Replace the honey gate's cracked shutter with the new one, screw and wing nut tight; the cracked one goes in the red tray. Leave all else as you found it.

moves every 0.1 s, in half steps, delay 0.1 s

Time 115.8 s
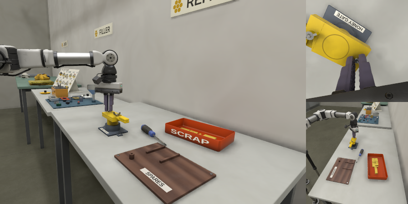C511 R455548449499600499403499523008e377495405

R500498500499602499500
R500496500500564500500
R500496500500524500500
hold
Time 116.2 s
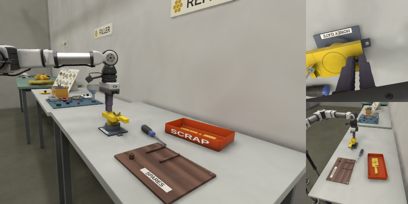C511 R455548449499600500439500579008e376495405

hold
R500496500500500500510
R500496500500500500509
hold
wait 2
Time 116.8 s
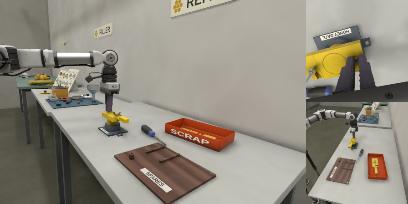C511 R455548449499600500441500581015e376495405

hold
R499502499500492500500
R499502499500454500500e501508501
R500502500501412501500
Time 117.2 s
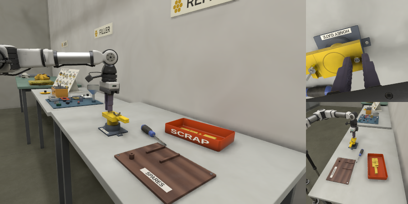C511 R455548449499600500439500579017e376495405

R500500500501392501500
R500500500501390501500
R500500500503390500500
R501500499503390500500
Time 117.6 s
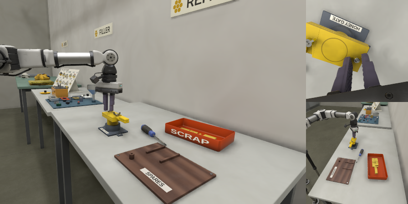C511 R455548449498600499402499518017e377495406

R500500500500390500500
R500500500500390500500e500504500
R500500500503388500500
R500500500503388500500
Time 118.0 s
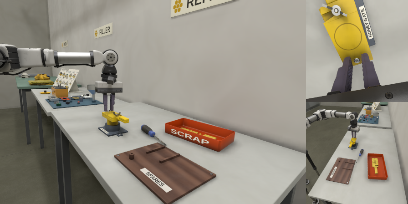C511 R455548449499600499415498448017e377495406

R500500500501390501500
R500500500501390501500
R500500500503390500500e500500500
R500500500501390499500
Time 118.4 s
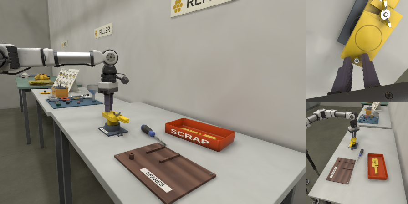C511 R455548449499600499492499400017e377494405

R500500500500390500500
R500500500501390501500
R500502500501390501500e500498500
R500500500503390500500
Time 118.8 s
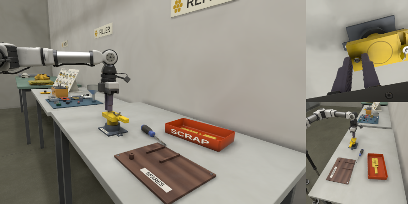C511 R455548449500600499568499427017e376493405

R500500500503390500500
R500500500501390501500
R500500500501388501500e500498500
R500500500501388501500
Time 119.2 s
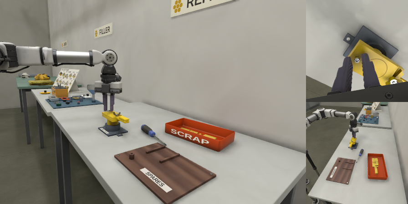C511 R455548449500600499600500491017e376492405

R500500500501390499500
R501500501503390500500
R500500500501390501500
R500500500501390501500e500500500
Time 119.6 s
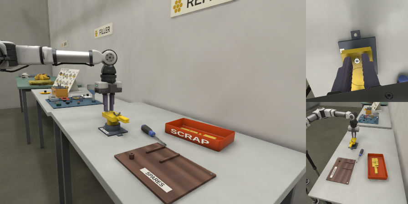C511 R455548449500600500566500575017e376491405

R500500500501390501500
R500500500500398500500
R500500500500436500500
R500500500500476500500
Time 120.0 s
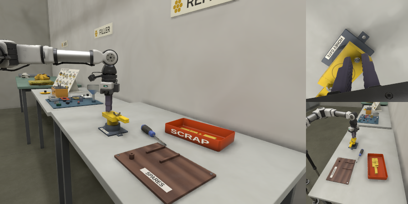C511 R455548449499600499491500600017e376490405

hold
R500500500500500500483
hold
hold
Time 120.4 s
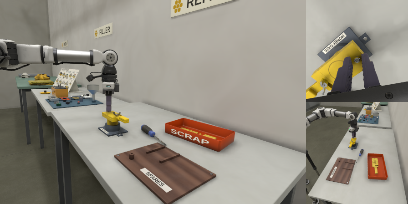C511 R455548449499600499480500598017e376490405

hold
hold
hold
R500500500500508500500
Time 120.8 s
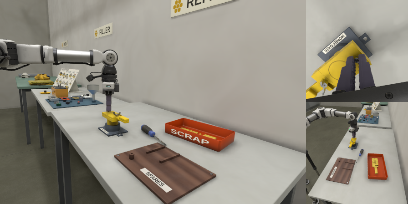C511 R455548449499600499480500598008e376490405

R500500500500546500500
R500500500500588500500
R500500500499608499500
R500500500499610499500
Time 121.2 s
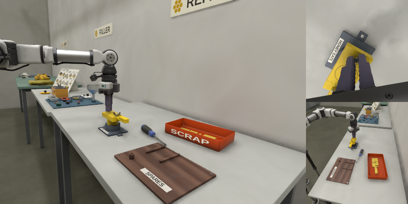C511 R455548449499600500525500597008e376490405

R500500500497610500500
R500500500497610500500e501510501
R500500500497610500500
R500500500499610499500
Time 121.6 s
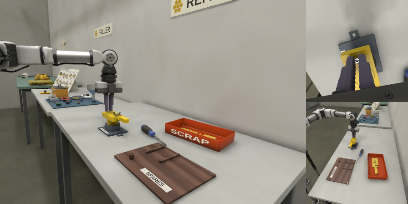C511 R455548449500600500588501547008e376492405

R500502500499610499500
R500502500497610500500
R500502500497610500500
R500500500499612499500e501510501
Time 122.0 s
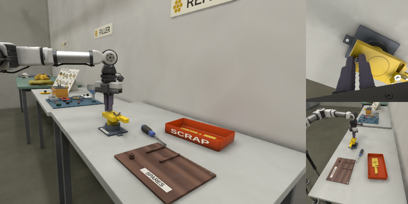C511 R455548449500600499594500466008e376492405

R500502500499612499500
R500502500497610500500
R500502500497610500500
R501502499497610500500
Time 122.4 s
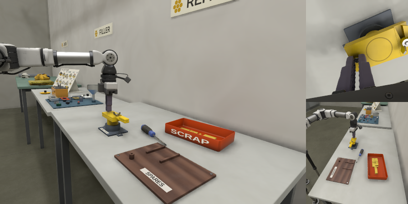C511 R455548449499600499538500408008e376494405

R501502499496610499500
R501502499496610499500
R501502499496610499500
R501502499497612500500e501512501
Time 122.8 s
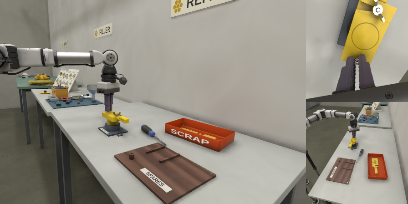C511 R455548449499600499457499410008e376494405

R501502499497612500500
R501502499496610499500
R501502499496610499500
R501500499497610500500
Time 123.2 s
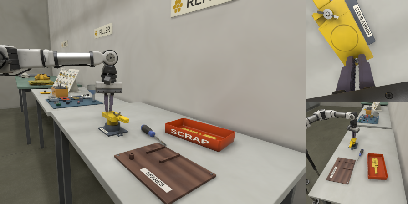C511 R455548449499600499404499471008e377495406

R501502499497610500500
R500502500497612500500
R500502500497612500500
R500502500499602499500e500506500
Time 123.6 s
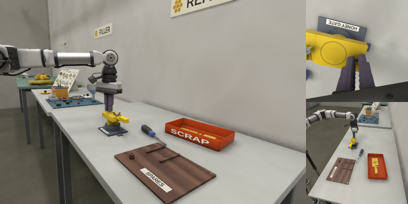C511 R455548449499600500415499552008e377495406

R500502500499564499500
hold
hold
R500500500500500500500
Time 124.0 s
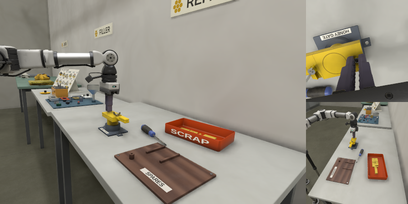C511 R455548449499600500441500580008e377495405

R500500500500500500510
R500500500500500500509
hold
hold
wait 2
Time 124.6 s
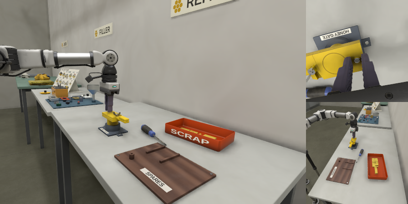C511 R455548449499600500441499581017e377495406

R500500500500492500500
R500500500500454500500
R500500500500412500500
R500500500501394501500e500500500
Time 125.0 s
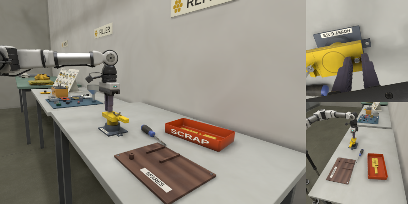C511 R455548449499600499430500571017e377495405

R500500500501390501500
R500500500503388500500
R500500500503388500500
R500500500501390501500e500502500
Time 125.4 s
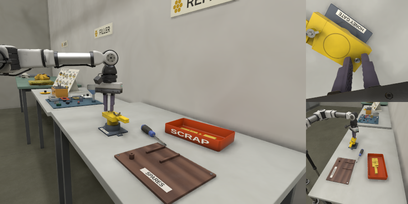C511 R455548449499600499400499497017e377495406

R500500500500390500500
R500502500501390501500
R500500500501390501500
R500500500503390500500
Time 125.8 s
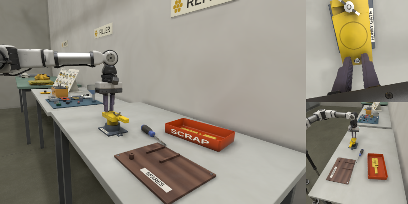C511 R455548449499600499428498431017e377495406

R500500500503390500500e494506497
R500500500503390500500
R500500500500390500500
R500502500500390500500
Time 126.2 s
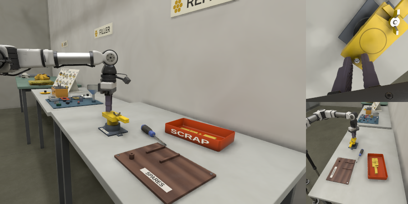C511 R455548449499600499513499401017e376495405

R500500500501388501500
R500500500501388501500
R500500500503390500500
R500500500503390500500
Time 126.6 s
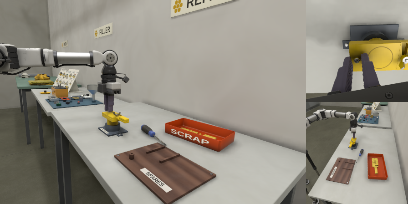C511 R455548449500600498582499443017e376494405

R500500500501390501500
R500500500501390501500
R500500500501390501500
R500500500501390501500e499500499
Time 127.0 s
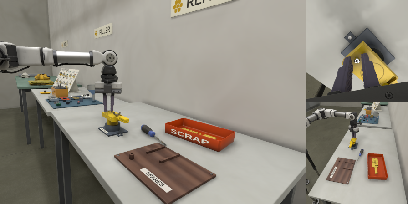C511 R455548449500600499597500522017e376492405

R500498500503390500500
R501498499503390500500
R500498500500390500500
R500502500500390500500
